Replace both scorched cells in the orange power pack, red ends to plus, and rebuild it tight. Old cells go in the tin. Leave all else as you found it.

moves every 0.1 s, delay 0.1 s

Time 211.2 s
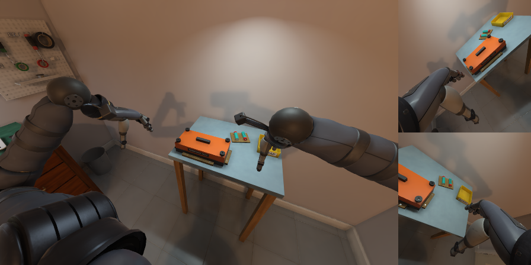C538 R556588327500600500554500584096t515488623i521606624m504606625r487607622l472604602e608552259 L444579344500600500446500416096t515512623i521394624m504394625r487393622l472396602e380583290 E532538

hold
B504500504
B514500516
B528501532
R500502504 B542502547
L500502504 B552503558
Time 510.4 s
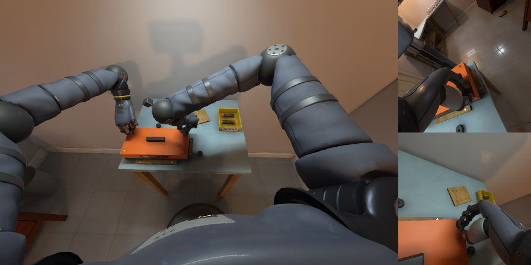C555 R486621338496600494557507582015t514532624i524565625m506558624r490543556l478542551e548546331 L423621341500600507494493600014t523467623i523438625m505440624r490458556l478458551e398553293 E486555

R497500502500481500500t501497500i500503500m500504500
R496500503499468500500t501496500i500504500m500505500
R497500502499455501500t501493501i500506500m501511501r500500503l500500502e531488499 Lt486479491i498510496
R499499501500448501500i500502500m501511501r500498506l501498505
R500499500500449500500m501509501r500496505l501496504e538490496
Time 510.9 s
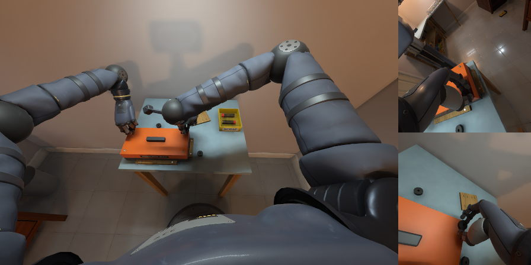C555 R485622338500600492505508600030t515525624i524572625m506568625r490543558l478542552e561542330 L423621341500600507494493600013t521467623i524440625m505438625r490457556l478458551e398553293 E486555

R500500500500467500500i500499500m500502500r500498505l501498504
R500500500500487501500m500499500r500501503l500500503
R500500500m500498500r500501503l500501503 Li499509497m501511495
Rr500500502l500500502
Rt500504500i500497500m500497500r500499502
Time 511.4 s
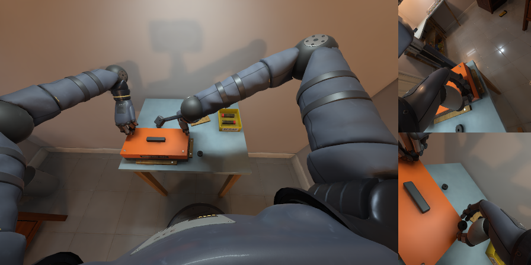C555 R485622338503600493466508594034t515523624i524571625m506572625r490541565l478540559e567541329 L423622341500600507494493600013t521467623i524441625m505438625r490457556l478458551e398553293 E486555

Rt500505500i500495500m500495500
R500500500500501500500t500505500i500495500m500495500
Rt500505500i500495500m500495500
Rt500505500i500495500m500495500 Li498507497
Rt501500500i500495500m500495500
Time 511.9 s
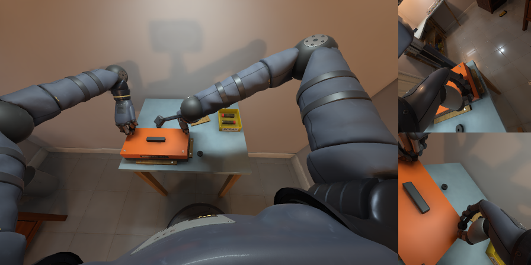C555 R485622338503600492467508594022t515528625i524565626m506565625r490540566l478539559e567541329 L423622341500600507494493600013t521467623i524441625m505438625r490457556l478458551e398553293 E486555

Rt500501500i500499500m500499500
R501500500500501500500t501511497i499495498m500496498r500500499
R501500500t502521493i498491497m499493496r500500497l501500497
R500500500500503500500t503528490i498487496m499489495
R500500501500505500500t503526490r500500497
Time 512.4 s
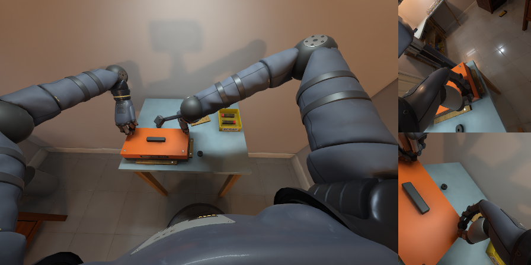C555 R485622338502600492469508595017t514531624i524563625m506563625r490540564l479539557e566541329 L423622341500600507494493600013t521467623i524441624m505438625r490457556l478458551e398553293 E486555

R501499501500512500500r500500497l501501498
R501499501500522500500l501501498e484501502
R501500501500534500500t505525491r500500497l500500498
R501500501501543500500t507525491l500500498e469508503
R501500501500547499500t510525491m500489496r500501497l500500498
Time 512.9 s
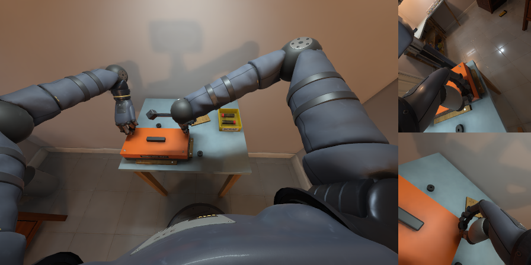C555 R485622338498600492516508598016t508531624i524560625m506563625r490540560l479540554e557544331 L424622341500600507494493600013t521467623i524441624m505438625r490457556l478458551e398553293 E486555

R502500500500546499500t513525491m499488495l500501498e468510500
R502499500500531499500t516526491m499487495r500501498
Li499506498
Ri498494497m499485493r499501499l500501499
hold
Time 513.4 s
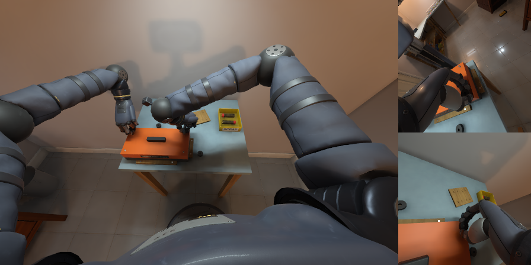C555 R485622338496600494557507582015t509531624i524558624m506565625r490542557l478541552e548546331 L424621341500600507494493600013t520467623i524442624m505437625r490457556l478458551e398553293 E486555

Rt512521493i498495498m499488495r500501499 Lt493484494i499504499m500510496
Rt505508498i499498499m500496499 Lt496494498i500501500m500504499
Rt500499500i500500501m501501500r501499501l500499501 L500499499t500501500i500499500m500499500
Rt500498500i500502500m501502500r500499501 Lt500502500i500498500m501498500
R501498500t501497500i500503500m500503500 Lt499503500i500497500m500497500
R501497499t501497500i500504500m500504500 L500498500t499503500i500496500m500496500
R500495499t503491500i500512500m500509500r500500502l500500502 L501495500t497509500i500490501m500491500r500502503l500501501
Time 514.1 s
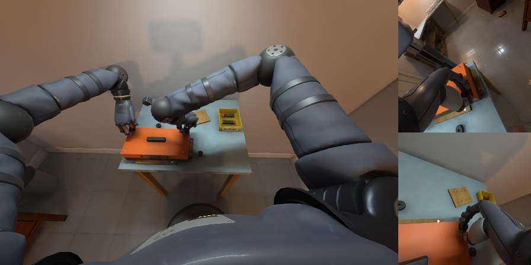C555 R485621339496600494557507582022t509527624i524562625m506567625r490541557l478541552e548546331 L423621341500600507495493600020t521471624i524439624m505434625r490457556l478458551e398553293 E486555

R500490500500500501500t504493500i499513500m500505500l500500503 L501489500t496508500i500490501m501493500r500502506l501502505e499491500
R501484499500498501500t504496500i500508500r500499506l501499502 L501484501501498500500i500492501r500501505l500501504
R507484491500483500500t503499500r500500504l501498504 L510484507501481500500t497502500r500500503l501502503
R514488481500465500500t502500500r500500502 L522487515500462500500t498501501r500500502l501502503
R521493474500454500500r500500502e546484496 L530492521499451500500r500500502e509503506
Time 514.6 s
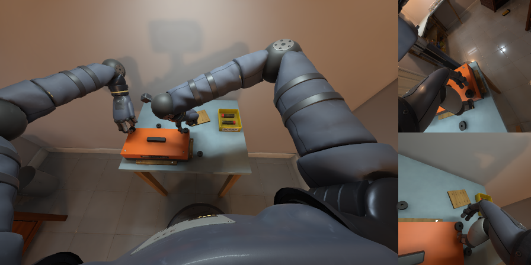C555 R487615336497600493542507590038t514520624i524574625m506573625r490541563l479539556e556541331 L426615343498600508476492597037t516479624i524428626m506427625r490459562l479461556e399551294 E486555

R525498469500450500500l500500502e551487492 L535497525500447500500r500500502l500500502e506502504
R525502467499449500500r500500502e558493489 L536501526501446500500r500500502e499503500
R523505469499448500500r500500502e558499484 L534504525501445500500r500500502l500499501e493503497
R517517476500449500500e551506484 L526516520500445499500r500500502l500499501e486505491
R511530483500450500500e539513487 L518530514501446499500e479508487
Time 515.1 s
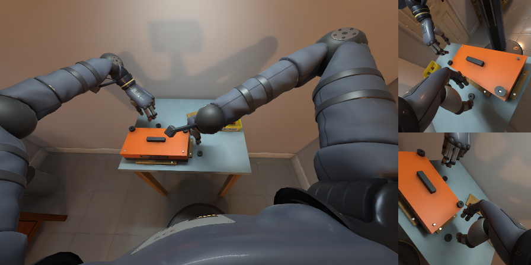C555 R499615320504600493452508587038t514520624i524573625m506573625r490541565l478539559e584538324 L444615355492600502406491532038t515480625i524427626m506427625r490460565l479461559e399552293 E486555

R506536491500458500500e523513492 L509538508501454500500l500500501e481509486
R502534498500468500500e510514497 L503536503501465499500e485507489
R500522501500482500500e504513499 L500524500501480499500
R500509501 L499510499
L500502499501499500500
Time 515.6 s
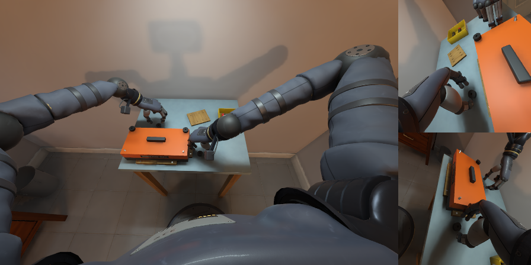C555 R501630316507600497411508546038t514520624i524573625m506573625r490540566l478539559e591544321 L448630358493600497405492470038t515480625i524427626m506427625r490460566l478461560e393555289 E486555

R501500500500500500500 L500500499
hold
hold
R499506501499501500500 L500507500
R499512501499502500500 L500513501500501501500
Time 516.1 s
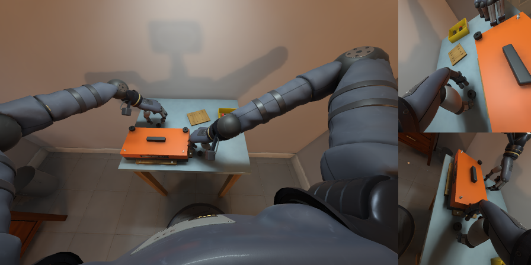C555 R501630317507600497411508546038t514520624i524573625m506573625r490540566l478539559e591544321 L448630358493600498405492470038t515480625i524427626m506427625r490460566l478461560e392556289 E486555

R500517500 L500517501
R500517500 L500517501500501500500
R499511500m500501500 L500512500
hold
Ri500503501
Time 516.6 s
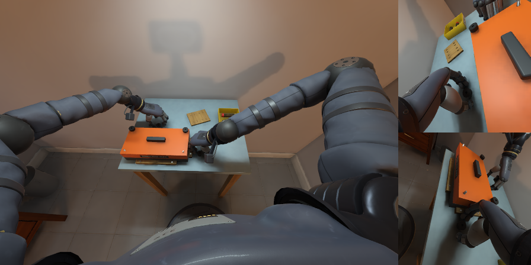C555 R501637317506600496412507547036t514520624i524571625m506572625r490540566l478539559e590550322 L448638358492600498405492471038t515480625i524427626m506427625r490460566l478461560e394560290 E486555

L499500500
Ri500504501m501502500
Rm501502501
Ri500505501m501503501
Ri500505501 L499500501
Ri500505501
Ri500506501
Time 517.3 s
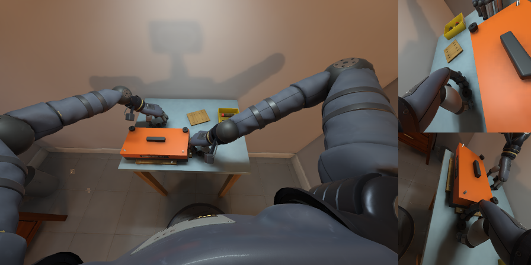C555 R501637317506600496412507547037t514520624i523572626m506573625r490540566l478539559e590550322 L447637358492600498405492471038t515480625i524427626m506427625r490460566l478461560e394560290 E486555

hold
Ri501506500
Rt501504500i501495500m500496500 Lt500494500i500506500m500505500
hold
Rt501504500i500495500m500495500 Lt500494500i500506500m500505500
Rt500503500i500493499m500495500 Lt500495500i500506500m500505500
R501502499t500503500i500494499m500496500 Lt500495500i500506500m500505500
Rt500503500i500495500m500496500 Lt500495500i500506500m500505500
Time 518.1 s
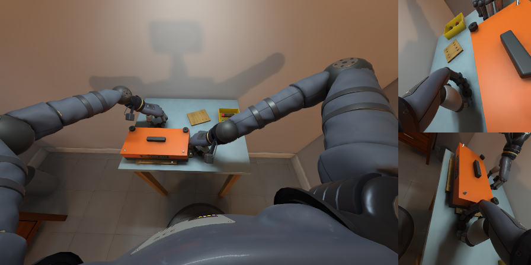C555 R501637317506600496412508547025t515525624i524564625m506566625r490540566l478539559e590550322 L448638358492600498405492471022t515472625i524436626m506434625r490460566l478461560e394560290 E486555

Rt500503500i500496500m500495500 Lt500500499i499501499m500505500
Rt500499500i500501500 Lt500497499i499503499m501500500
Rm500495500 Lt501489497i499506498m500502498r500500499l501500499
Rt501507499i499496499m500499499 Lt501483496i499508498m500504498r500500497l501500497
Rt501514497i499493498m500497498r500500497l501501498 Lt501485496m500505498
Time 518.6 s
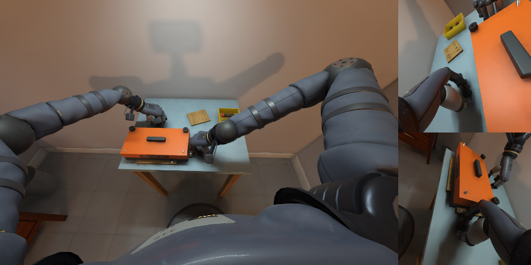C555 R501637317507600496412508547022t515524624i524562625m506560626r490540566l478539559e590550322 L448638358492600498405492471019t515471624i524438626m506437625r490460565l479461559e394560290 E486555

Rt500510498i499495499m500499499 Li498509498m500506498r500500497l501500497
Rt500509498m500497499r500500497l501501497 Lt502488497r500500497
Rt501510498i499494499m500495498r500500497 Ll500500498
Rt501511497l500500498 Lr499500497l500500498
Rt501513497i499492498m499493498r500500497l500500498
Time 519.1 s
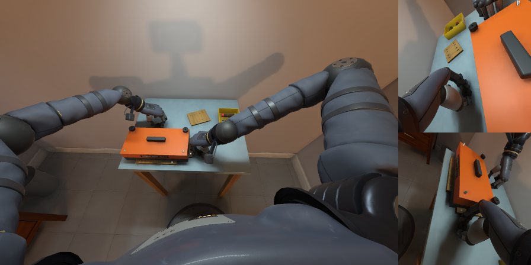C555 R501637317507600496412508547018t515528624i524560626m507562625r490541562l479540556e590550322 L448638358492600498405492471018t514470625i524438626m506437625r491460561l479461555e394560290 E486555

Rl500500498 Lt503487496r500499497l500499498
Rr499500497l500501498
hold
Rr500501498l500501498 L501500499r499499498l500499499
hold
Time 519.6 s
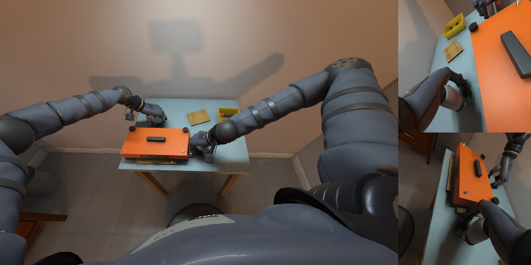C555 R501637317507600496412508547018t515528624i524560626m506561625r490540558l478541553e590550322 L448638358492600498405492471018t515470624i524438626m506437625r490459558l479460552e394560290 E486555

hold
Rt502513497r499501499l500501499 Lr500498499l500499499
hold
R500499500 L500498500
R500492500 L500492500
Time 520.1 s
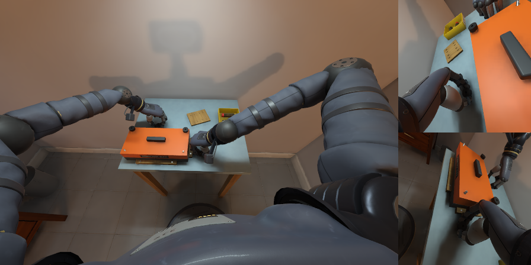C555 R501637317507600496412508547018t515528624i524560626m506561625r490542556l478542551e590550322 L448637358492600498405492471018t515470624i524438626m506437625r490457556l478458551e394560289 E486555

R500484500500497500500 L500482500500497500500
R500479499500483499500e496464499 L500466500500482500500e489468493
R500477498500469499500e485442498 L500454500500467500500e487445491
R499479499500471500500t501514496i498492497r500501499 L499461498500469500500t502486496e493446490
R499485500500480501500t501516496i498491497m500493497 L498476497500479499500t502484496i498510497m499506498e498464493
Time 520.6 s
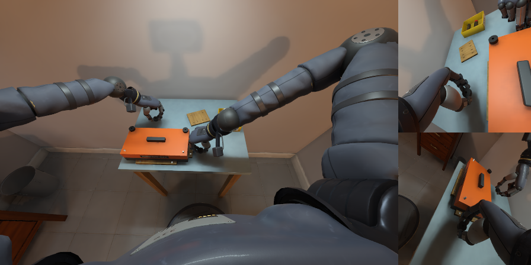C555 R501627317508600499402509515018t515528624i524560626m506561625r490542556l478542551e585530321 L448621358493600496421492440018t515470624i524438626m506437625r490457556l478458551e390542286 E486555

R500491501500485500500e476463496 L498485498500484499500t502483495m499507497
R501492501500486500500e480471495 L498486498499485500500t502482495i498511496
R500491501500487500500e492485496 L499486498499485501500
R500491500500487500500e512508499 L499485497500485500500
R501491498499486500500e525525501 L499485497500485500500
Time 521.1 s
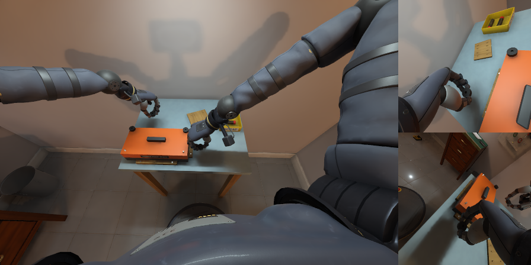C555 R501622317508600501401508489017t515528624i524560626m506561625r490543556l478542551e580519320 L447613357496600494441492419017t515470624i524438626m505438625r490457556l478458551e392527284 E486555

R501490499499484500500e526533502 L498487495500483501500
R500487500500480500500e523534502 L495491490500478501500e510470493
R500485500500476500500e516531502 L491494484500474500500e501481489
R500484499500474500500 L489495481500472499500t503484496i498510497e491494488
R499483498500472500500t502517495i498490496m500492496 L488495479500468499500t503482494i498511496e482507488
